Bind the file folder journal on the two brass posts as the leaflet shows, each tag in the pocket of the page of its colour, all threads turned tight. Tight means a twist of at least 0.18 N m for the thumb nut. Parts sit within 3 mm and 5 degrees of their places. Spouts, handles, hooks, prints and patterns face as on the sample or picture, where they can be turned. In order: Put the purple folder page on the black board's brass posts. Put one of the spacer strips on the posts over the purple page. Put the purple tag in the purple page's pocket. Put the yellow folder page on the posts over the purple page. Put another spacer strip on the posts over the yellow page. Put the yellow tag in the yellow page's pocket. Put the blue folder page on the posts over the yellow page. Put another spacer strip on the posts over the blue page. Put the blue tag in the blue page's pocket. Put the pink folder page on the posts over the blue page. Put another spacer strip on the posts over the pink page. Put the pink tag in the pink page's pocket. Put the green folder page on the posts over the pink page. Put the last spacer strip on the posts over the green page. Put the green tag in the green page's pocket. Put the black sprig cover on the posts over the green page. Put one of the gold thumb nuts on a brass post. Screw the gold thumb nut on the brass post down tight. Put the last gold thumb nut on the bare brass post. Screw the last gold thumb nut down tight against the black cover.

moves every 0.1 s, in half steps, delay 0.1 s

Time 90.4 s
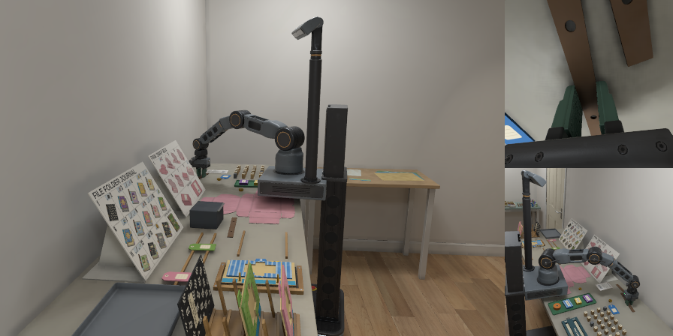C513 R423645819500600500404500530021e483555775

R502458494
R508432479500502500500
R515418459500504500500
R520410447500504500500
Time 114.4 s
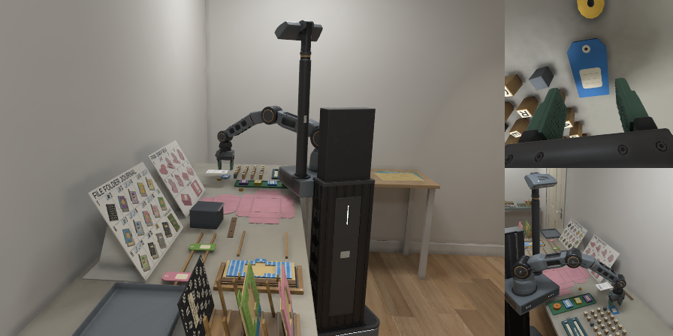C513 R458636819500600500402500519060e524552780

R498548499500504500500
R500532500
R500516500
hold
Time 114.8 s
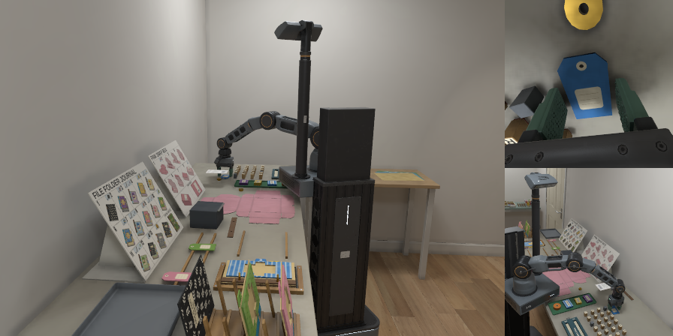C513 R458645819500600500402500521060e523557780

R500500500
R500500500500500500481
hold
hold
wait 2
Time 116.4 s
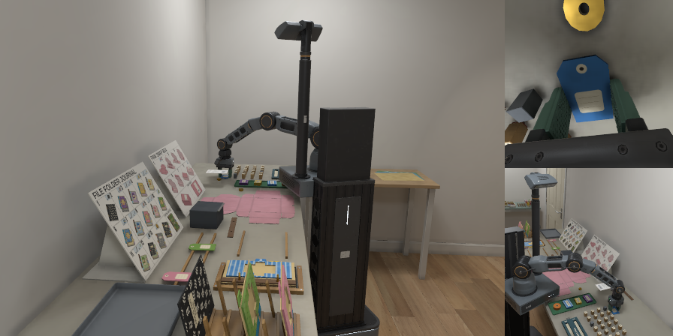C513 R458645819500600500402500521049e523557780

R501460498500502500500
R506430490500508500500
R515414479500516500500
R528414458500532500500
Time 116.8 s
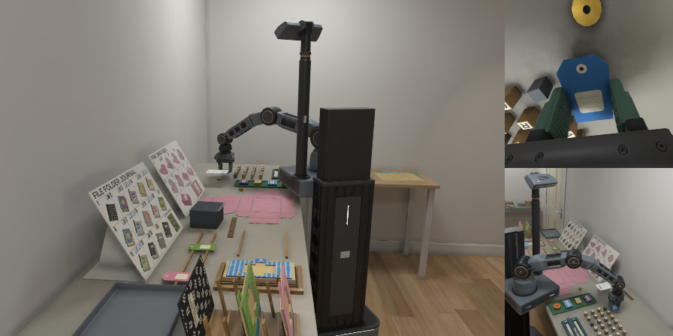C513 R459632817500600500404500527049e526545778

R539430440498548499500
R547452428498558499500
R551470424500564500500
R553482422500564500500
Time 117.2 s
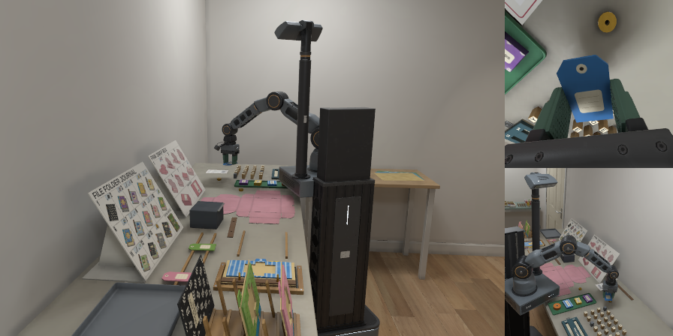C513 R469621803499600500422499563049e533526770

R554488420498564499500
R554490420498564499500
R553488422499564497500
R551486421501564498500
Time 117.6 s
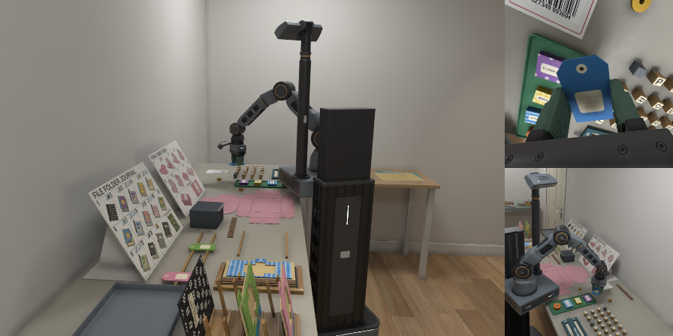C513 R480618786500600500460500592049e541514761

R548484426500560500500
R540482442498548499500
R527482463498534499500
R513490480500518500500
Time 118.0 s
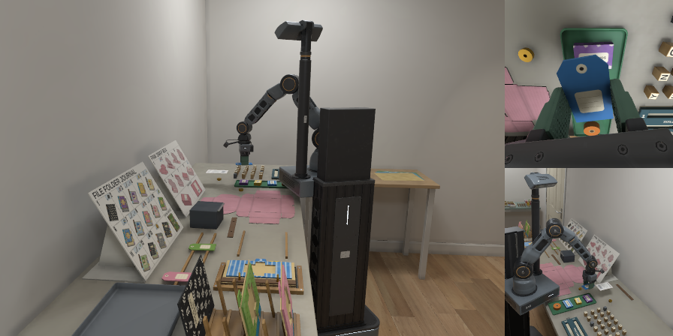C513 R489615773500600500495500600049e548507754

hold
hold
hold
hold
B497500499
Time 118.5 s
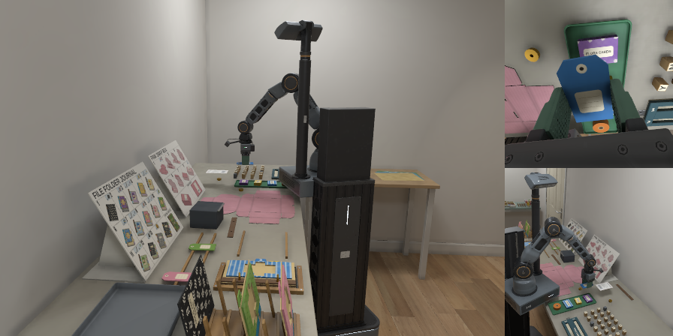C513 R489614772500600500497500600049e549507754

B491500498
B483500495
B476500493
B470500490
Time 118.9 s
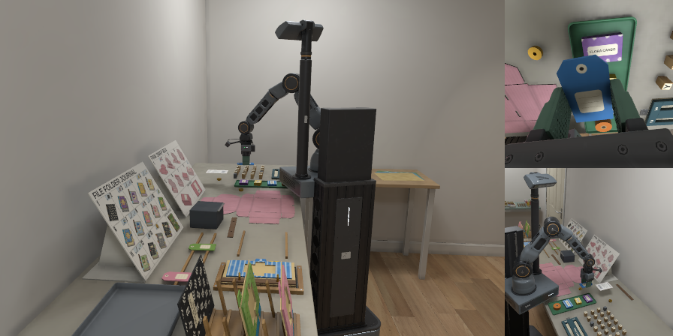C513 R491614769500600500498500600049e551507748

B464500489
B457501487
B452501486
B447501486
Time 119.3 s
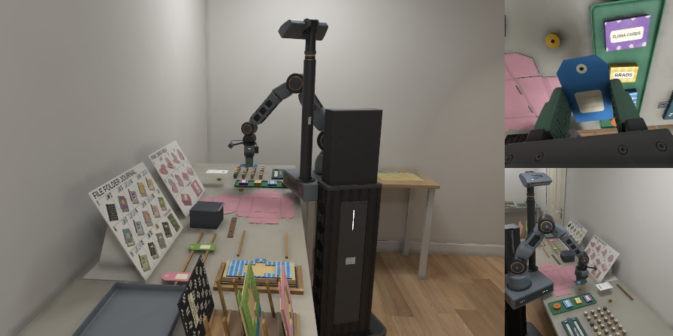C513 R496614756500600500501500600049e556507732

B443501486
B438501484
B434501483
B432501482
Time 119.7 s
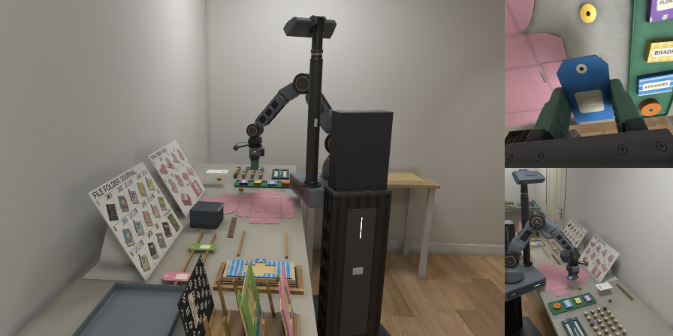C513 R503614739500600500505500600049e561507715

B429501481
B427501480
B427501480
R502500501 B426502479
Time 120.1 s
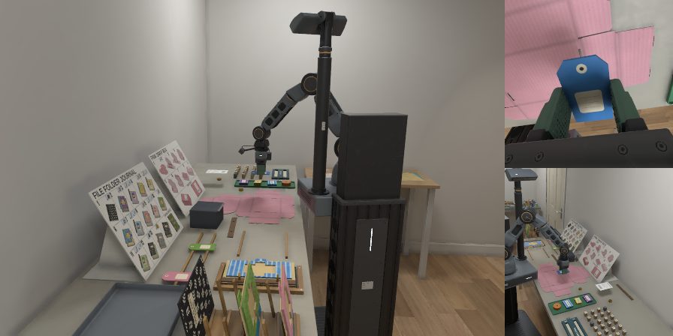C513 R511614711500600500511500599049e569507681

R501500503 B426502480
B427501482
R499500497 B430501484
B432501481
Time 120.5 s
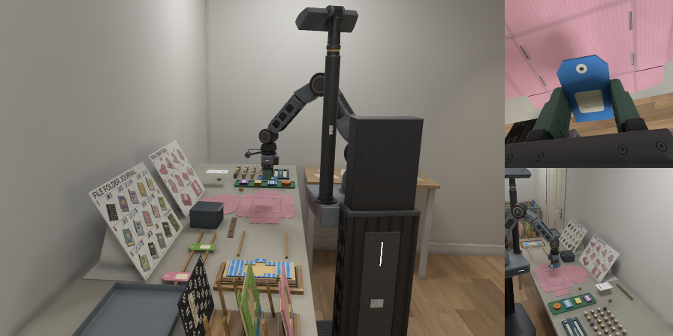C513 R518614685500600500517500599049e573507652

B434502481
B437501483
B442501486
B447501487
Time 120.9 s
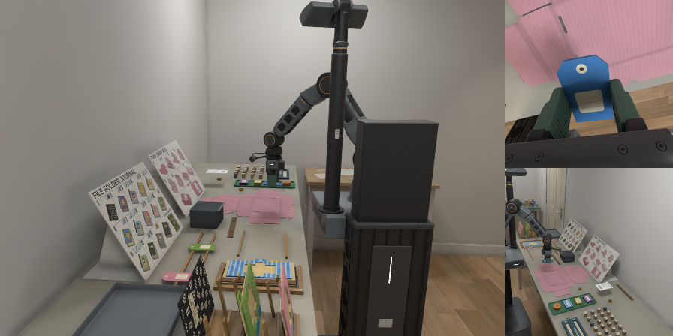C513 R522614662500600500522500597049e576507626

B452501487
B456501489
B462501491
B469500493
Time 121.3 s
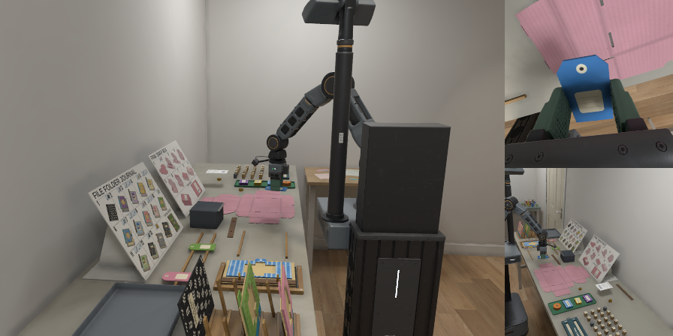C513 R525614645500600500526500596049e577507609

B476500495
B483500495
B490500496
B495500499
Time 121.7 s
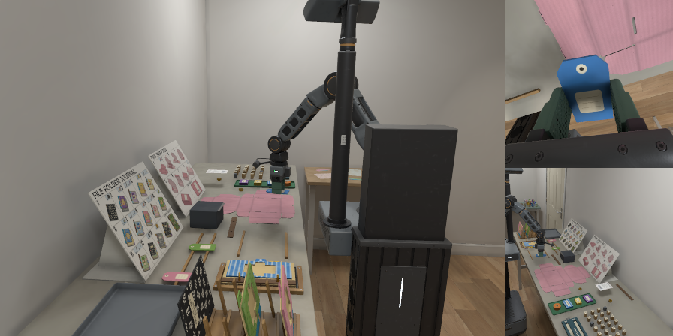C513 R526614637500600501528500596049e577507601

B495500507
B491500519
B484500533
R499498498 B478499546
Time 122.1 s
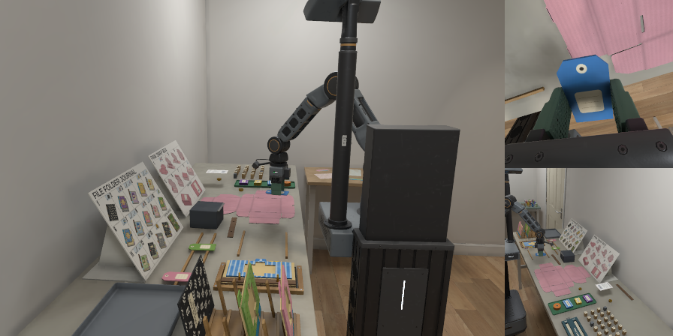C513 R523614632500600500525500597049e575507596

B472499557
R499500497 B468498566
B464498572
B462497577
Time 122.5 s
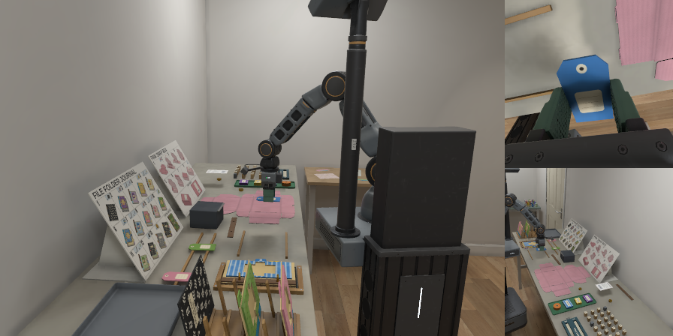C513 R514614608500600500511500599049e571507581

R501498498 B461497578
B461497578
B462497574
B465497570
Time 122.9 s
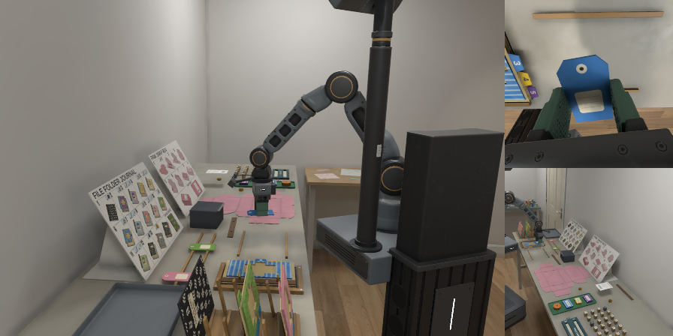C513 R506614563500600500485500599049e568507549

B469498562
B473498552
R500500503 B478499541
B484499530
